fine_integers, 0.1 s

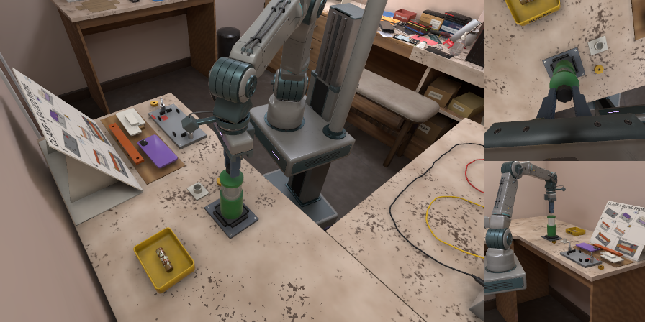R 452 354 1043, 0 0 -100, -4 -100 0, 26. Camera 645 785 1532, -32 -63 -70, -90 43 3
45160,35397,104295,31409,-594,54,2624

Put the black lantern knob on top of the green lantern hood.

45164,35422,103774,31411,-625,53,48
